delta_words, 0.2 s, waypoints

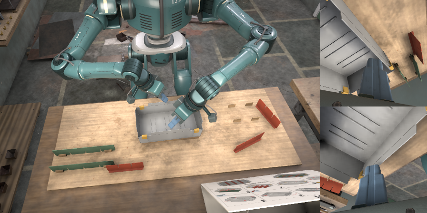R 1 699 570, 51 86 8, -69 35 64, 0. L 28 698 447, -51 86 -9, -52 -38 -77, 0. Base. Camera 833, -2 80 61, 100 2 0

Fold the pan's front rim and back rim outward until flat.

R left 2 down 12 away 1 tipaway 0 open 1 L down 13 tipaway 0 open 1 B500500500
